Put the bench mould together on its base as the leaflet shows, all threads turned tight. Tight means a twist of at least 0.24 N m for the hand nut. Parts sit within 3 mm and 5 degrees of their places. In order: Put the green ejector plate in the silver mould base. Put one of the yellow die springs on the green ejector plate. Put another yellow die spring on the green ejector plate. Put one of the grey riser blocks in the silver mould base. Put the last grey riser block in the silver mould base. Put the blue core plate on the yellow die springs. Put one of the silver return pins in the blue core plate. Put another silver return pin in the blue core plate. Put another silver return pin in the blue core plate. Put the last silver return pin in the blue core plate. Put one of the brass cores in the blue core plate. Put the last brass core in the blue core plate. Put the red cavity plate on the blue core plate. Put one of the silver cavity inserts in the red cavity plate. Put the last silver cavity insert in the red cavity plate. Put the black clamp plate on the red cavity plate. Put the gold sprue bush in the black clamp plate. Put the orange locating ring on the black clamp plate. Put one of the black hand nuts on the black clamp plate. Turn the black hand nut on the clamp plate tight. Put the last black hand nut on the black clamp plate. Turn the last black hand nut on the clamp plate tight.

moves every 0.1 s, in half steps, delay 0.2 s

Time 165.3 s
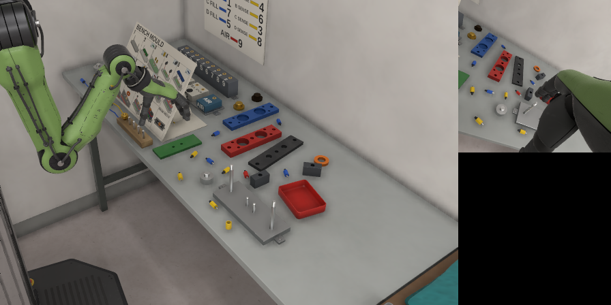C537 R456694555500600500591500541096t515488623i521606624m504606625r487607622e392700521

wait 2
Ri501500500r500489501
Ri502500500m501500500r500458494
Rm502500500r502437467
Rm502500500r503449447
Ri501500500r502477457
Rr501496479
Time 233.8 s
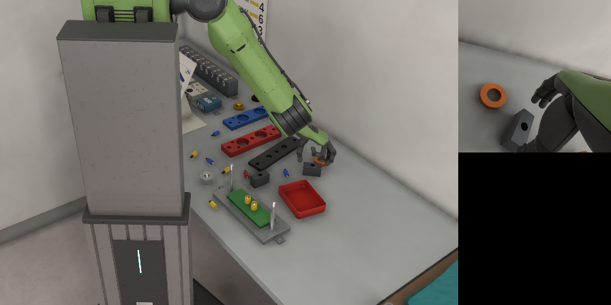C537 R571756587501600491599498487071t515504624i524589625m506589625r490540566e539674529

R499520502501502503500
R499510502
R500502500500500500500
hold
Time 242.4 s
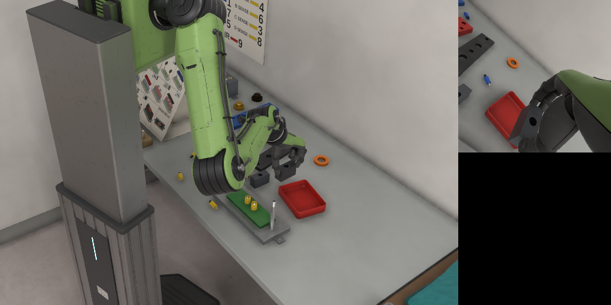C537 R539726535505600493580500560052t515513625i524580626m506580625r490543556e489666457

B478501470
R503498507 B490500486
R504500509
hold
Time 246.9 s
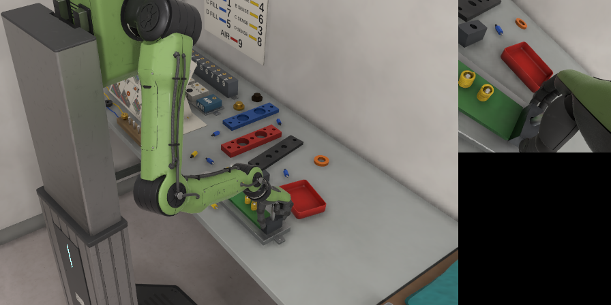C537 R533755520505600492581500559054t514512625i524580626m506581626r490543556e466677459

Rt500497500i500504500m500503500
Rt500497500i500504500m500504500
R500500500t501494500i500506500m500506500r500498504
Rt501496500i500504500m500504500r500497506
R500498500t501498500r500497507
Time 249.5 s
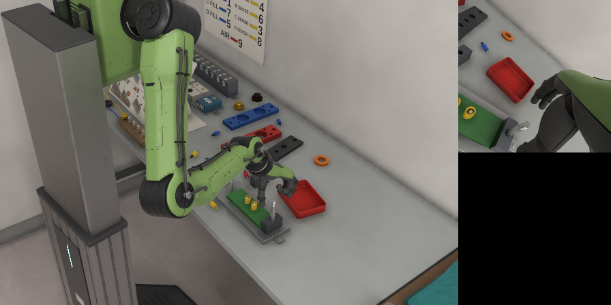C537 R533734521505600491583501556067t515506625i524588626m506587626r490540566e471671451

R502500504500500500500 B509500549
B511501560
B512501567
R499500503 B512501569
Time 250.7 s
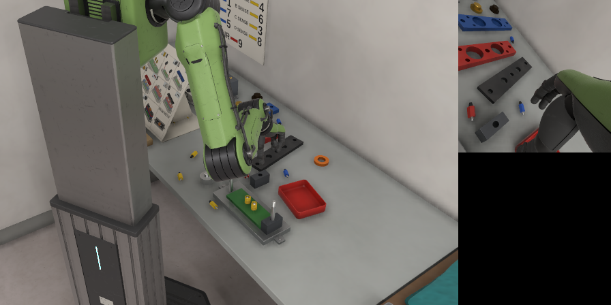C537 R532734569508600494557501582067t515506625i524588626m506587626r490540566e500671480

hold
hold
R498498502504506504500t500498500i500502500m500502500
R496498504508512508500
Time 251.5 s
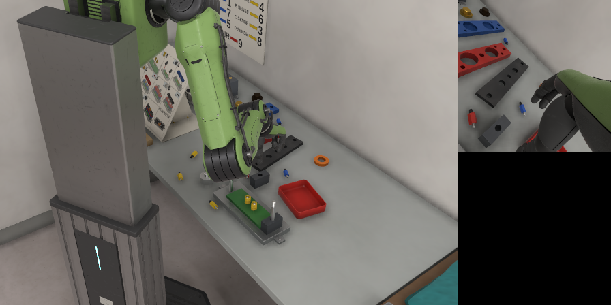C537 R531735570499600503568499574070t515504625i524589626m506589626r490540566e500671480

R493522510517522515500
R493530510517522517500
R495542510517520515500
R497550510515516511500
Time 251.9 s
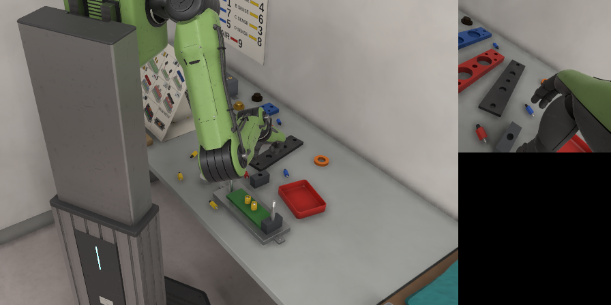C537 R529739572489598515578499562070t515504625i524590626m506589626r490540566e496673481

R496546506508510508500
R498538502
R500522500
R502506500500500500500
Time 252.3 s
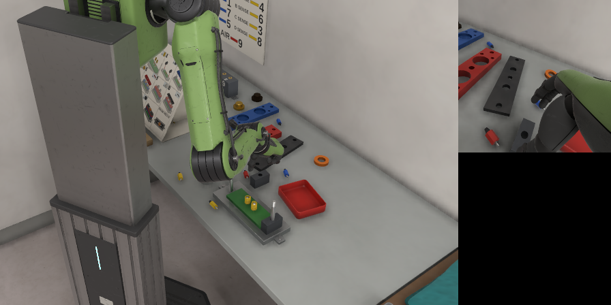C537 R528749574484596523583500556070t515504625i524590626m506589626r490540566e492676484

hold
hold
R498514498
R498528498
R498534498
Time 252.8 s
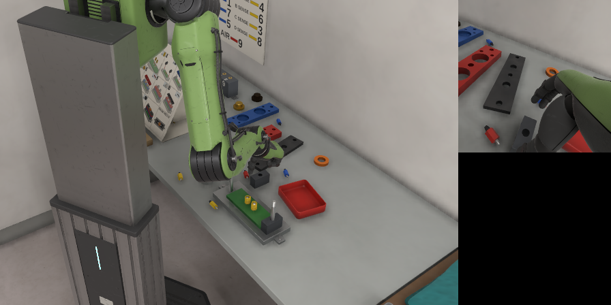C537 R528751574484596523583500556070t515504625i524590626m506589626r490540566e492677485

R498530498
R500524500
R500518500500500500500
R500510500
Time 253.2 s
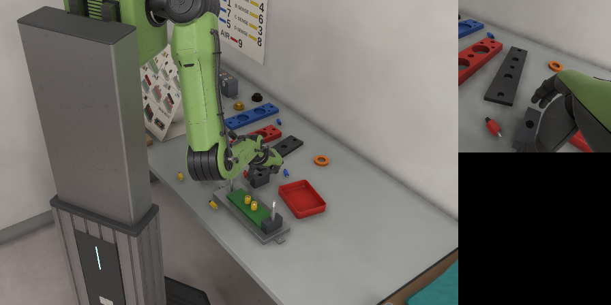C537 R528758574484596523583500556070t515504625i524590626m506589626r490540566e490679488

R500504500
hold
Rt500502500i500497500m500496500
Rt500510500i500490500m500488500
Ri500490500
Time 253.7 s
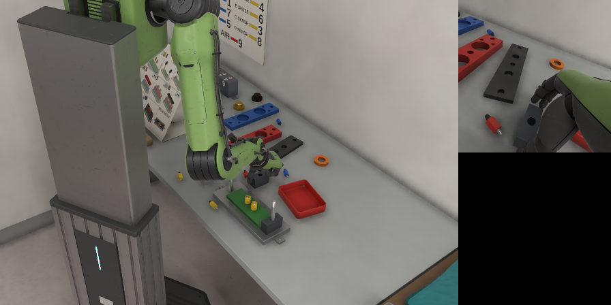C537 R528759574484596523583501556070t515504625i524589626m506589626r490540566e490679489

Rt500510500i500491500m500495500
Rt500497500
Rt501515498i499493499m500491498r500500499
Rt503533493i499485497m500482495r500500497
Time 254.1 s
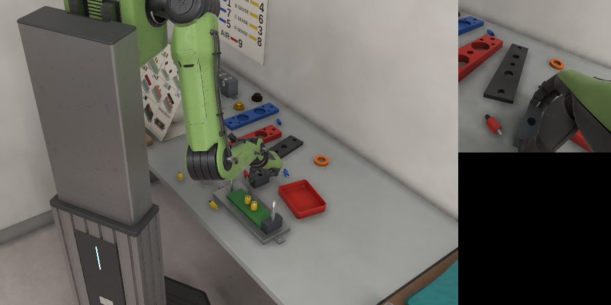C537 R528759574484596523583501556053t515511625i524579626m506579625r490540566e490679489

Rt504547485i498478495m500477492
Rt504546486r500500497
Rt504547485i498476495m499475492r500500497
Rt504543487i498477495m499476493
Rt503537490i498481496m499480494r500500497
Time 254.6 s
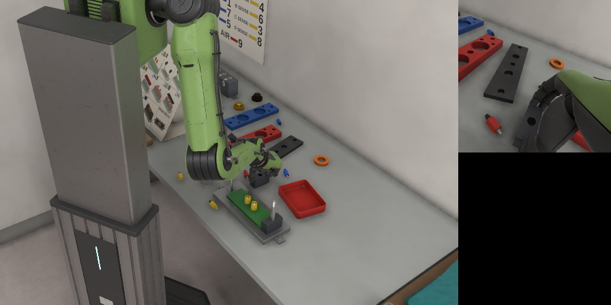C537 R528759574484596523583501556051t515512625i524579625m506579625r490540562e490679489

Rt502528494i499485498m500484496r500501497
R500496500t501519497i499490499m500488498
R500478500t501513499i500493500m500491499r500501497
R498456500t500510499i500495500m500493499
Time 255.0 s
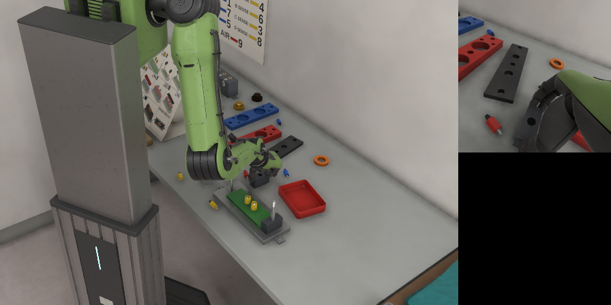C537 R528759573484596522583501556053t515511624i524579626m506579626r490541558e490679489

R492432498t501512499i500494499m500492498r500501498
R486414497500498500500t501519498i499492499m500490498r500502499
R472408496500494500500t502529495i499487498m499485496r500501500
R456412492500492500500t503539491i498482497m499481494
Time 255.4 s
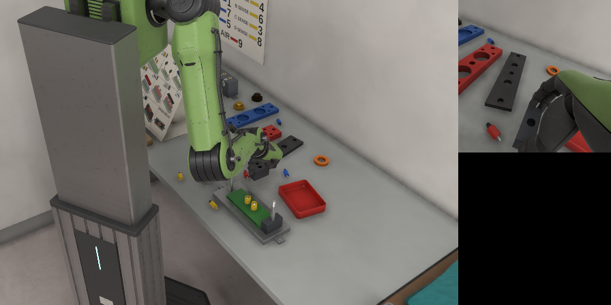C537 R526743573484596522582500557053t515510624i524578626m507578626r490543556e492675482

R439424489500488500500t504539490
R427434486500486500500i498482496m500480494
R421452484500486502500t503535492i499483497m500481495r500501499
R423470486500488502500t503532493i499484497m499483495
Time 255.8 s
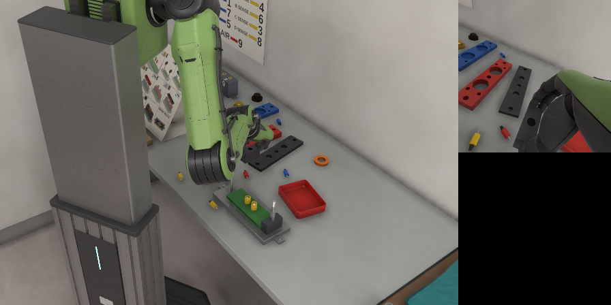C537 R515729571482596521578501563052t515512624i523578626m506578626r490543556e489669474

R437488489500490500500t502527495i499487498m499485496
R455498490500494500500t502522497i499490498m499488497
R476500493t502518498i499492499m500489498
Rt502516498m500490498
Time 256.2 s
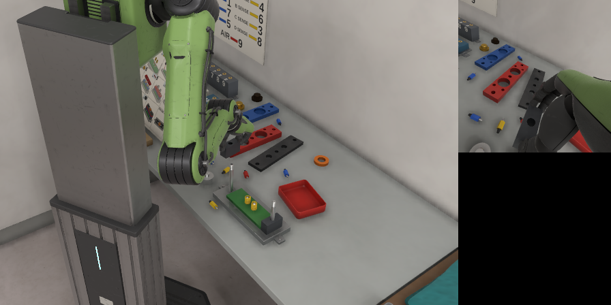C537 R501726569481596519573501569052t515511625i524578626m506578626r490544555e474668472

R498498498500500500500i500493499m500491498
Rt501524496i500489498m500488496
Rt502533493i499484497m500483495 B500500499
Rt502536492i499483497m500482494 B500500489
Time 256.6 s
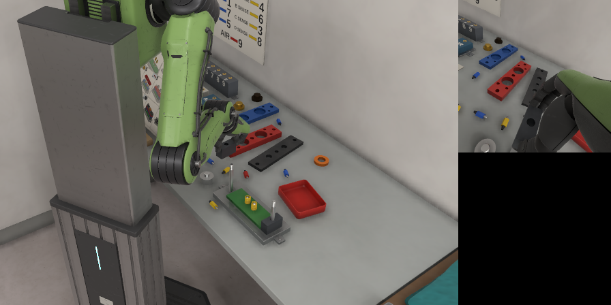C537 R501726568480596519573501569053t515511624i524578626m506578626r490544555e473668472

B500500473
R500498498t502535493 B500500459
Rt503533493i498485497m499483495 B500500457
Rt503530495i498487498m499485496 B500500466
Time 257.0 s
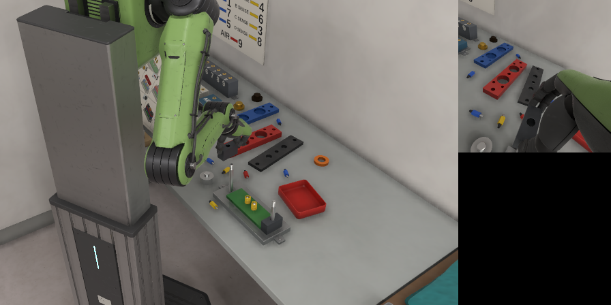C537 R504726562482596521578501562052t514511625i524577625m507578626r490544555e468668469

Rt503527495i498489498m499486496 B500500484
R498498502t503524497i499490499m499487497
Rm499488497
hold
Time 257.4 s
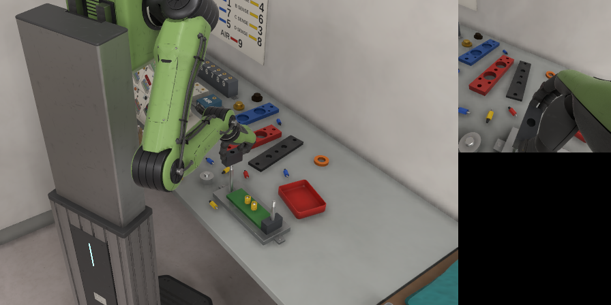C537 R505726559483596522581501558052t515510625i523578626m506578626r490544555e464668467

Rt501526496i499489498m500487497
Rt501527495i499488498
Rt501529495i499487498m500486496
Rm500485496
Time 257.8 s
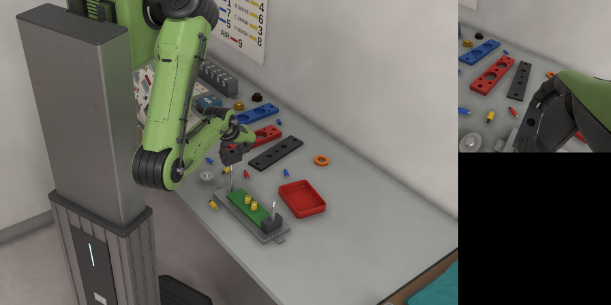C537 R505726559483596522581501559052t515511625i523578626m506578626r490544555e464668467

Rt502530494i499486497
R500498500
Ri499486498
R500506500502500500500
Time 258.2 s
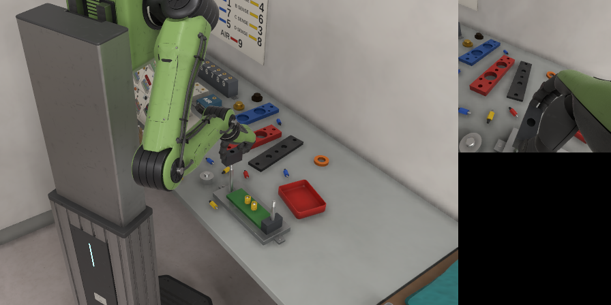C537 R505726559483596522581501559052t515511625i524578625m506578626r490544555e464668467

R500512500
R500514498502502502500
R500514500t502528495i499486498
R500522500
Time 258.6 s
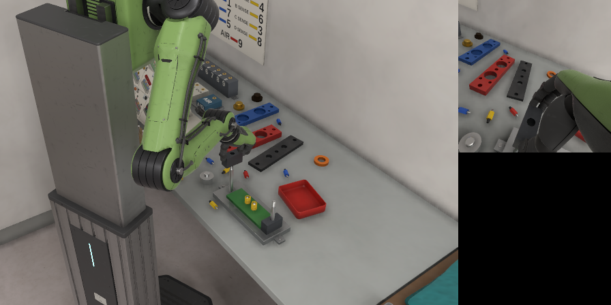C537 R505729559483596523582501558052t515511625i524578626m506578626r490544555e464668468

R500534500t502527496i499487498
R498544500500500500500
R498550500t502525496i499488498m499486496
R500552500
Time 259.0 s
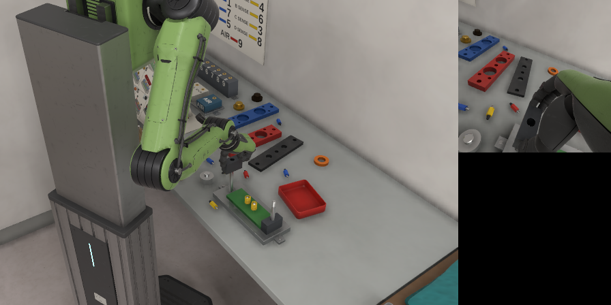C537 R505737559483596523582500558052t515511625i524578626m506578626r490544555e463670470

R500552500t502527495
R500552498t502529495i499487498m500486496
R500548500m500485496
R500538500t502530494
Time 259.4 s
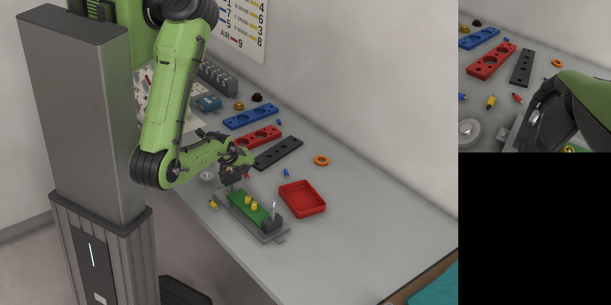C537 R505749559483596523582500558052t515511625i524578626m506578626r490544555e462673474

R500524500498498498500
R500510500t502529495
R500502500
hold
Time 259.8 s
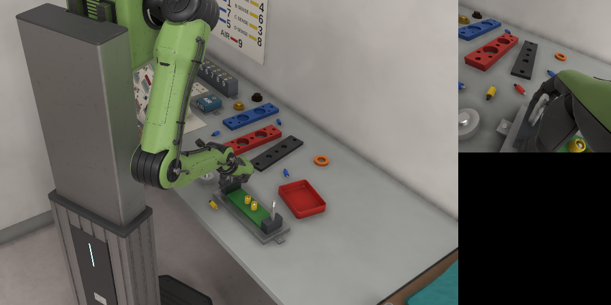C537 R505754559484596522581500558052t515511625i524578626m506578626r490544555e462674477

hold
R500500500t501514498i500493499m500492498
Rt500499500i500499500m500499500
Rt500499500i500502500m500502500
Rt500498500i500503500m500503500
